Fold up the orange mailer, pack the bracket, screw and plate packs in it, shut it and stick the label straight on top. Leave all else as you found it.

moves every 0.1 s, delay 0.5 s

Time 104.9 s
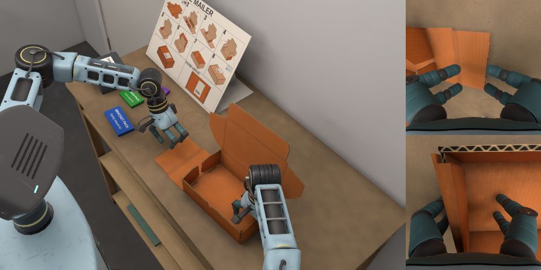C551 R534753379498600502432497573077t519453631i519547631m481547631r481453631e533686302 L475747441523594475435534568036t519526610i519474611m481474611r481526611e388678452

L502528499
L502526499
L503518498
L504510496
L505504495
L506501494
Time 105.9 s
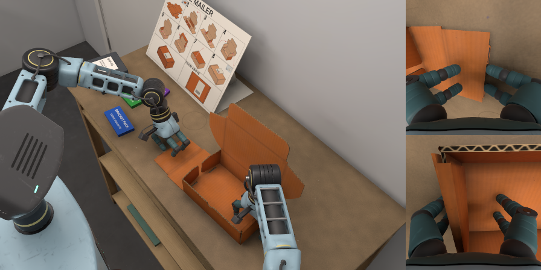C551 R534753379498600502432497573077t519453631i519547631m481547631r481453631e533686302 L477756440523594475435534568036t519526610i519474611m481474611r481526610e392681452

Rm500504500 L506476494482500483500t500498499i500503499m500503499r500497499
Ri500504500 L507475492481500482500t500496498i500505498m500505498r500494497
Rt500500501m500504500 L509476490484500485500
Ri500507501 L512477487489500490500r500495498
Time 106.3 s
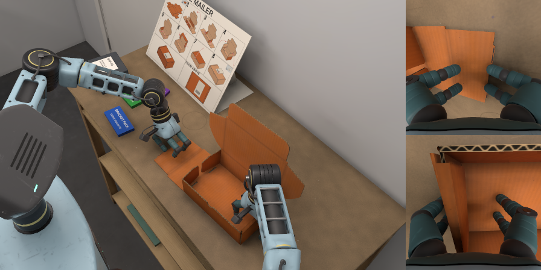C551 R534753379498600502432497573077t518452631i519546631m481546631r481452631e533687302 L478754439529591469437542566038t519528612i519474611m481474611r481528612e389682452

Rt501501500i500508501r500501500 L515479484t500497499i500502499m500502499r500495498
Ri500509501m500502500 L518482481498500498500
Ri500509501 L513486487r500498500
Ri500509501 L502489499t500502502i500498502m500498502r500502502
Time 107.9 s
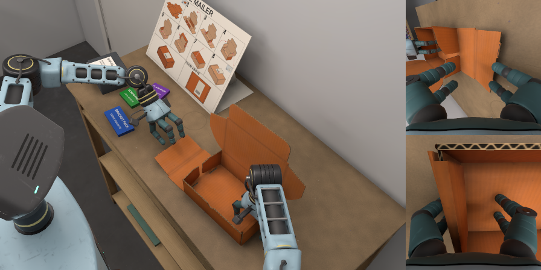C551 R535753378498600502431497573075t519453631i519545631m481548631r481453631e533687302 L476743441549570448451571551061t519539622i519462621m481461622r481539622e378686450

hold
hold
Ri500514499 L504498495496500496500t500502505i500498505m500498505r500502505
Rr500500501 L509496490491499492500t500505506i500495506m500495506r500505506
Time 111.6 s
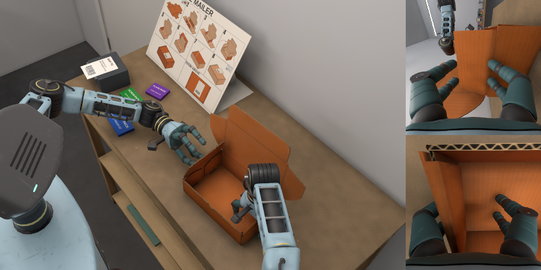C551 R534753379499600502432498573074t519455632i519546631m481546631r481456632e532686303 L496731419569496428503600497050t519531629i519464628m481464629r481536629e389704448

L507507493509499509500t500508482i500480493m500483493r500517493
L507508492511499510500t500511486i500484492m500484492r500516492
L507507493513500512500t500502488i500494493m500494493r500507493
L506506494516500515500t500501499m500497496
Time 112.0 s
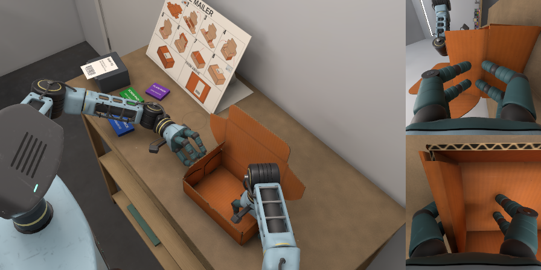C551 R534753379499600502432498573074t519455632i519546631m481546631r481455632e532686302 L498734418569504427497600503008t519518624i519494619m481493620r481507619e390703448

L506506495518500517500t500502502i500500498m500500498r500500498
L505505495520500519500i500501499m500501498
L505504495522500520500e524456504
Re499505502 L505504495523500521500e528450501
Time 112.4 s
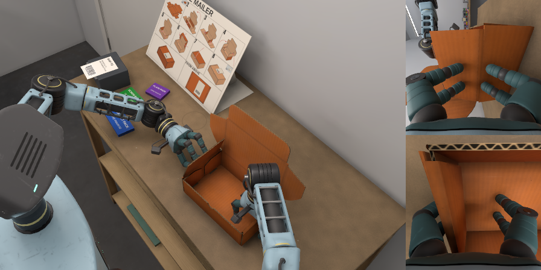C551 R534753379499600502432498573074t519455632i519546631m481546631r481455632e532686303 L499737415567520429486598515033t519524608i519474612m481475612r481525612e391699449

L505505496524500522500
L504506496524500522500
L504507497524500522500i500499501m500499501
L504508497524499522500m500498501
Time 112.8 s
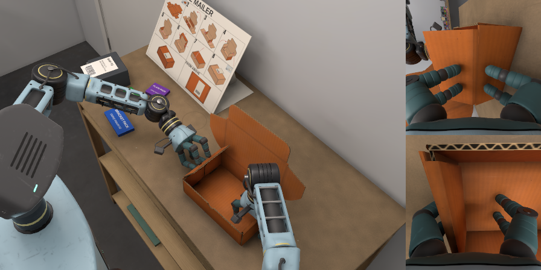C551 R534753379499600502432498573074t519455632i519546631m481546631r481455632e532686302 L501739414561544435469590532034t519525609i519475610m481475609r481526610e396688451

L503509498525499523500i500498502m500498502
L503510498525500523500
L502511499525500523500t500499500i500499501r500499499
L501514498523500524500m500499501
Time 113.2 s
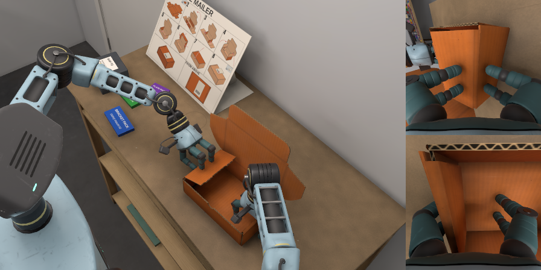C551 R534753379499600502432498573074t519455632i519546631m481546631r481455632e532687302 L501741413547572450450569553033t519525609i519476609m481476608r481526610e407671450

L498517497520500524500t500498499r500497499
L496519497514501522500t500497498i500505498m500505498r500495498
L494519496507501518500
L493519496500501514500t500497499i500505497m500506497
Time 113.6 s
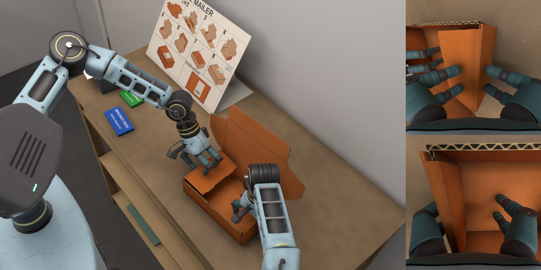C551 R534753379499600502432498573074t519456632i519546631m481546631r481455632e532687303 L502745413523594475435534568034t519525609i519474610m481475609r481525610e422658441

L492518496496501510500i500504498m500504499r500497499
L493514498496500506500t500497499i500504498m500504499r500496498
L495508501t500497499i500504499m500504500r500495498
L496504502t500496499i500504499m500506499r500495498e497508505
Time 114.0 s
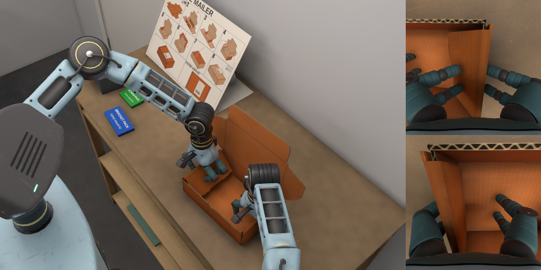C551 R534753379499600502432498573074t519456632i519546631m481547631r481455632e532687303 L501749413501600492431506572030t519523608i519476609m481476609r481522608e436658431

L497502503t500496499i500504499r500495499e496508506
L497502503i500504498m500507498r500496498
L497501503i500505498m500508497r500495498
Lt500497498i500506497r500495497
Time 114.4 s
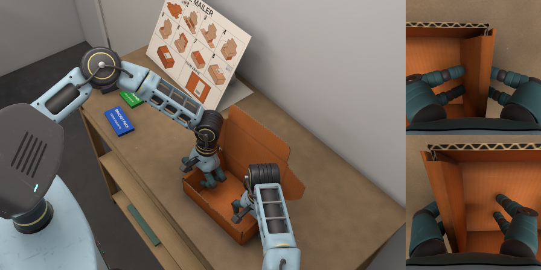C551 R534753379499600502432498573074t519456632i519546631m481547631r481455632e532687302 L498754412490599489431501572022t519520607i519481607m481480607r481519607e439662431

Lm500509496r500494497
L499500502t500496498i500506496r500494496
Li500507496m500510495r500493496
hold
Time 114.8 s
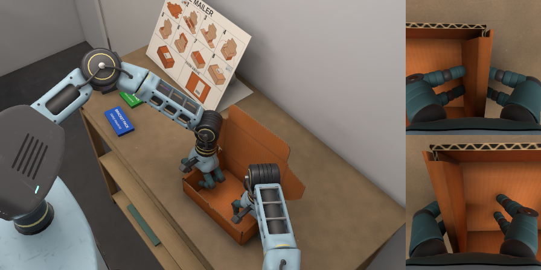C551 R534753379499600501431498573075t519456632i519548631m481548631r481455632e532687303 L497755413490599489431501572019t519518607i519482607m481481607r481517607e438663432

L499500501t500496497i500508495m500511494r500492495
Lt500495497
Li500509494m500512493r500491494
Lt500495496
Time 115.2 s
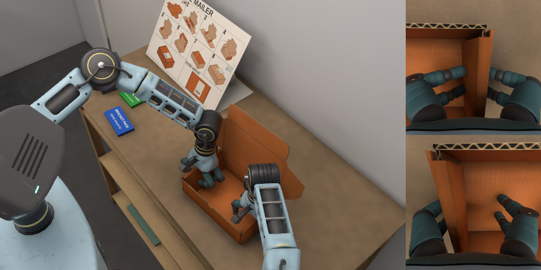C551 R534753379499600501431498573076t519456631i519549631m481549631r481455632e532687303 L497755413489599489431500572018t519517607i519483607m481481607r481517607e437663432

Lr500491494
Lt500495497r500491494
Lt500495496i500506496m500508495
Lt500495496r500491493
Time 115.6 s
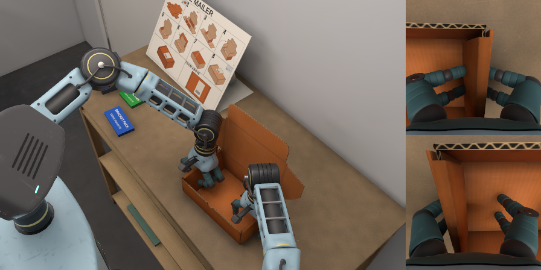C551 R534753379499600501431498573077t519456631i519549631m481549631r481455632e532687303 L497755413489599489431500572014t519516607i519485606m481484606r481516606e437663432

Lm500508495
Lt500495496i500505497r500491493
Lt500490495i500510496m500511494r500487492
Lt500490494m500511494r500486491
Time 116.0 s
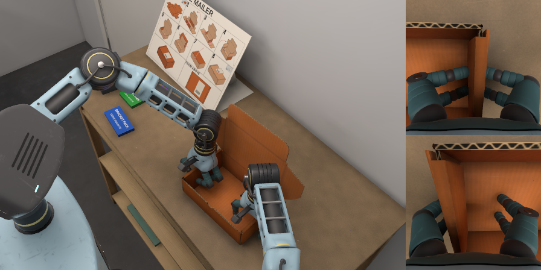C551 R534753379499600501431498573077t519455631i519548631m481549631r481454632e532687302 L497755413489599489431500572010t519514606i519488604m481487605r481514606e437663432

Li500509496
Lm500510494
Lm500510493r500487490
hold
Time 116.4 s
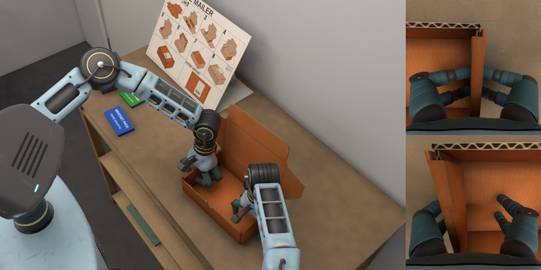C551 R534753379499600501431498573076t519455631i519548631m481548631r481454632e532687302 L496755414489599489431501572003t519511606i519491604m481491604r481511605e437664432

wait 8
L502504498
L502508498t500493495i500506496m500508495r500489492
L502509498500501501500t500498499i500502499m500503499r500496498
L502509497t500501500i500499500m500499500r500501500
L503509497t500503500i500497500m500497500r500503500
L503509497
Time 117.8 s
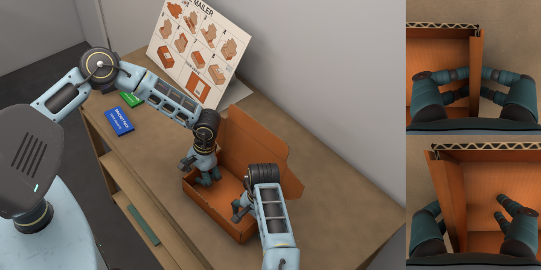C551 R534753379499600501431498573076t519455631i519548631m481548631r481454632e532687302 L497755414490599489431501572003t519511606i519492605m481491605r481511606e437663432

L503507497t500501500i500498500
L502507498
L501509498r500499500
L501511498
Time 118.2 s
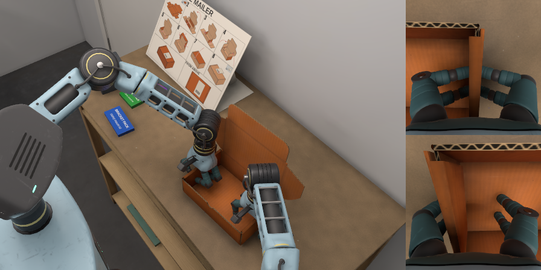C551 R534753379499600502432498573076t519455631i519548631m481548631r481454632e532687303 L497756413489599489431501572006t519513606i519491605m481490605r481513606e438665432

L501513498t500499500r500498500
L501515498
L500514498
L500513498499500502500t500498499
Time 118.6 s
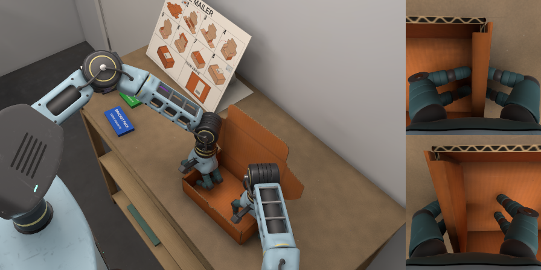C551 R534753379499600502431498573076t519455631i519548631m481548631r481454632e532687303 L497758413489599489431501573010t519515606i519488605m481488605r481515606e438666432

Lr500497499
hold
Lr500496499
Lt500497499
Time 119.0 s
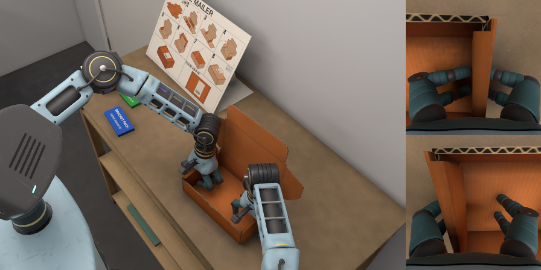C551 R534753379499600502432498573076t518455631i519548631m481548631r481454632e532687303 L497758413491599490431501572011t519515607i519488605m481488605r481515607e439666432

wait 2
R501489498 L500492498499500502500t500508502i500489503m500489503r500507501
R501467498 L501471498500500501500t500511503i500488504m500488503r500510502
R502446499i500499500m500499500 L503451501502500498500t500512504i500489504m500489504r500511503
R499434497t500498499m500501500r500498499 L501438503505500494500t500505501m500494502r500506502
R497434496500498500500e500471499 L498437505506502492500t500512509i500485511m500484511r500515511
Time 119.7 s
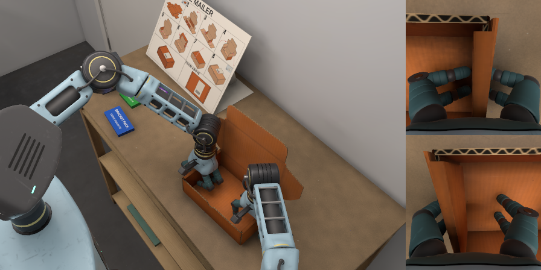C551 R534753379499600502432498573076t518455631i519548631m481548631r481454632e532687303 L497758413491599491431501572010t519515607i519488605m481488605r481515607e439666432

R499440495500495500500 L496443507506505491500t500518518i500479521m500479521r500520521
R503459488502486502500i500501500 L491457506502514492500t500520519i500481519
R505478479504477503500 L484471504499523492500m500489511
R505491473506471504500 L479480502496530493500i500493505m500493505r500507504
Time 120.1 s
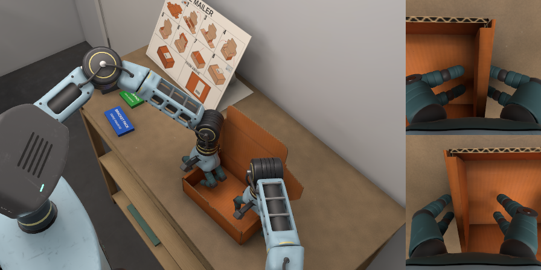C551 R536743379499600501432499573078t519454632i519548631m481547631r481453632e533681301 L499749414492599492431500572032t519526610i519477609m481477609r481524609e435657432

R504496470507468505500 L476483502495532493500r500504502
R504498469507466505500 L475484501495533493500
R504499470507468505500 L476486502495531494500
R503500479505477503500 L483490501497523496500
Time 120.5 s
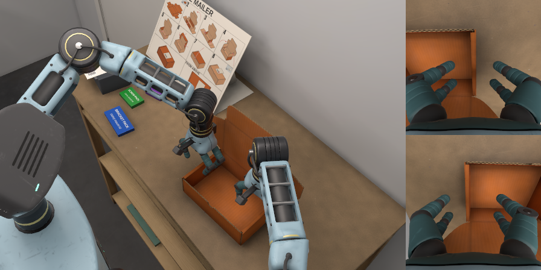C551 R536724375498600503423496563080t519452631i519548631m481548631r481452631e533675297 L497730416503600497441504581074t519547630i519456629m481456629r481544629e425648434

R501500488 L490495501
hold
hold
hold
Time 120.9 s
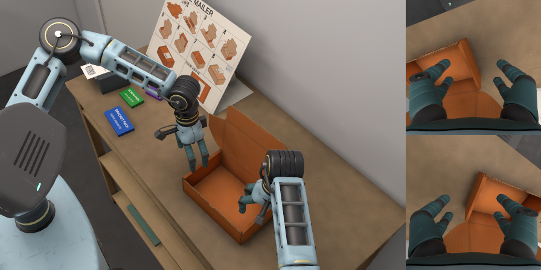C551 R537723366491599508407489534080t519452631i519548631m481548631r481452631e534677285 L490725416508599491471512595079t519548631i519452631m481452631r481548631e413649441

hold
hold
hold
L497500499
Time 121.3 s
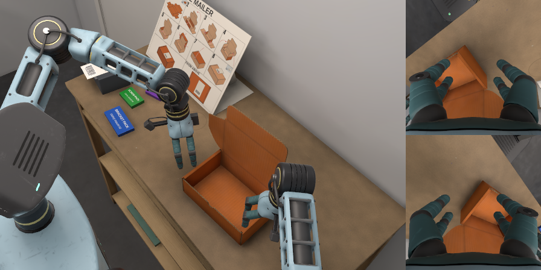C551 R538723362488599510403486519080t519452631i519548631m481548631r481452631e533678282 L487723417509599487486514598080t519548631i519452631m481452631r481548631e410650442

hold
hold
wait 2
Lt500501500i500499500m500499500r500501500
Lt500505501i500495501m500495501r500505501
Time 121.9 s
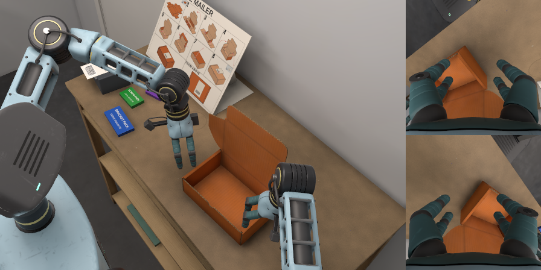C551 R538723362488599510403486519080t519452631i519548631m481548631r481452631e533678282 L487723416509599487486514598080t519548631i519452631m481452631r481548631e409650442

Lt500512501i500488501m500488501r500512501
Lt500514500i500485500m500485500r500515500
Lt500512499i500487499m500487499r500513499
hold
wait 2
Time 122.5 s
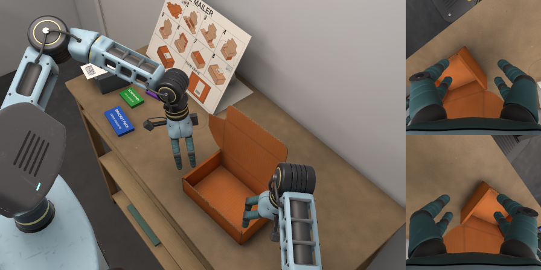C551 R538723362488599510403486519080t519452631i519548631m481548631r481452631e533678282 L486723416509599487486514598091t519554632i519447632m481447632r481553632e409650442

hold
Rt500499500i500501500m500501500
Rt500495501i500505501m500506501r500495501
Rt500488501i500512501m500512501r500488501
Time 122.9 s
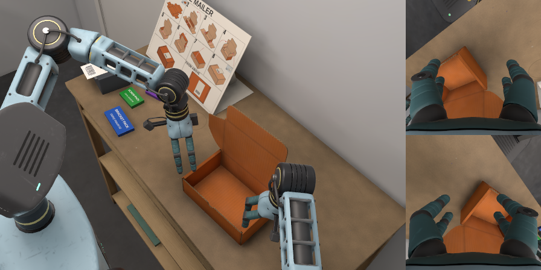C551 R538723362488599510403486519080t519452631i519548631m481548631r481452631e533678282 L486723416509599487486514598111t519566631i519434631m481434631r481566631e409650442

Rt500486500i500515500m500515500r500485500
Rt500488499i500513499m500513499r500487499
hold
Rt500497500r500497500
Rm500501500
hold
R504495500504494500500t500512500i500487500m500487500r500513500 L490500508500505500500t500488500i500512500m500512500r500487500
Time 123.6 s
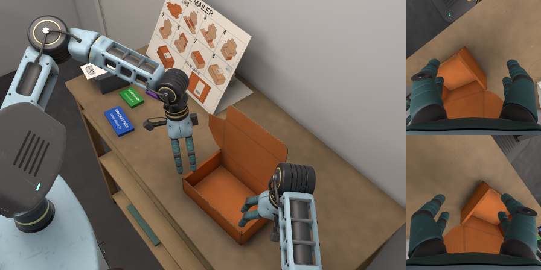C551 R538723362488599510403486519110t519437631i519563631m481563631r481437631e533678282 L486723416509599487486514598111t519566631i519434631m481434631r481566631e409650442

R511488501511486499500r500512500 L475501523502514500500
R517481501518478499500t500511500i500488500m500489500r500511500 L461503537503522500500t500489500i500511500m500511500r500489500
R520477501522474498500t500511500i500489500m500489500r500511500 L453503544504526500500t500494500i500510500m500510500r500491500
R522475501523472498500t500512500i500488500m500489500r500511500 L450504547504528500500t500493500i500510501m500510501r500490501e450526513
R523475502523472498500t500511500i500488500m500489500r500511500 L449504548505528501500t500497500i500503500m500503500r500496500
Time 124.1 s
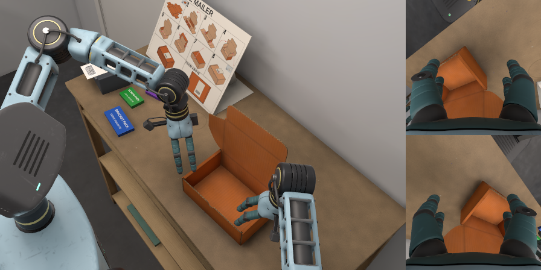C551 R538723362487599511403486518110t519437632i519564631m481564631r481437631e533678281 L486724417509599487487514598110t519563632i519436631m481436631r481564631e409650443

R524476502524472498500t500511500i500489500m500489500r500511500 L449505548505529501500t500495500i500508500m500508500r500491500
R524476502524471498500t500511500i500489500m500489500r500511500 L449504548505529501500t500484499i500524498m500524498r500476498e453532503
R524476501524471498500t500511500i500488500m500489500r500511500 L449504548505529501500t500496500i500505500m500505500r500495500e455530499
R524476502524472498500t500511500i500488500m500488500r500512500 L448504548505528501500t500505499i500493499m500493499r500508499e456526495
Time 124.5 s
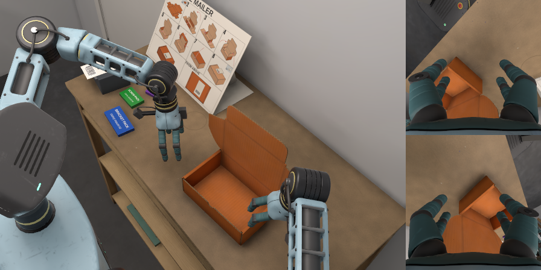C551 R544717363484595526401485492083t519451631i519550631m481550631r481450631e532679276 L474724428507599488510511599086t519552631i519449632m481449631r481551631e394655447

R528482510520477498500t500505500i500495500m500494500r500505500 L448504548505528501500t500509500e459524492
R536493524513485498500t500504500i500495500m500494500r500506500 L449504548505529501500
R534501528t500504499i500495499m500495499r500505499 L449505548505529501500m500496500r500504500
R522504521t500509498i500487497m500488497r500513497 L449505549505529501500
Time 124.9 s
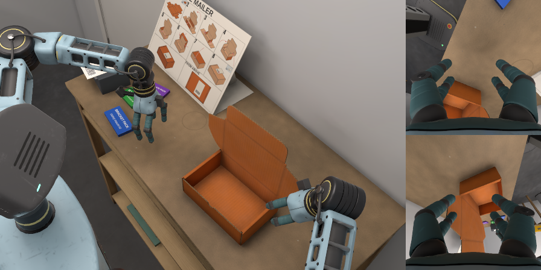C551 R552709365473586543410493457055t519465631i519536631m481537631r481463632e532681275 L458726444504600491542506591059t519540631i519464632m481464632r481535631e377666448

Rt500500499i500499500m500498500r500502500 L456504540504524501500
Rt500497500 L471502523503515501500
Rt500496501m500504501r500496501 L486500509
hold
